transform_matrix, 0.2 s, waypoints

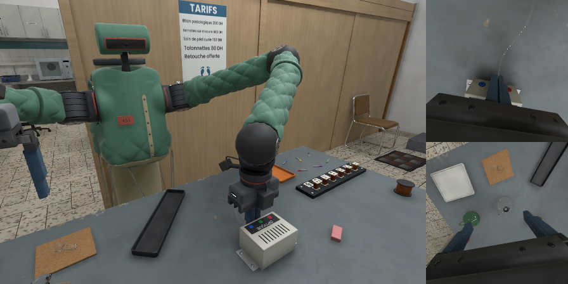R 822 -298 226, 0 0 -100, 0 100 0, 110. L 849 129 24, 0 0 -100, -8 100 0, 1. Camera 1182 -146 399, -83 43 -36, 47 88 -1
right matrix: -1.000 0.000 -0.002 0.822 0.000 1.000 0.000 -0.298 0.002 0.000 -1.000 0.226; gripper: 0.110
left matrix: -0.997 -0.081 0.000 0.849 -0.081 0.997 0.000 0.129 0.000 0.000 -1.000 0.024; gripper: 0.001

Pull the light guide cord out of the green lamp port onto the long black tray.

right matrix: -1.000 0.000 -0.001 0.823 0.000 1.000 -0.001 -0.297 0.001 -0.001 -1.000 0.226
left matrix: -0.997 -0.081 0.004 0.840 -0.081 0.997 0.005 0.128 -0.004 0.005 -1.000 0.025; gripper: 0.000
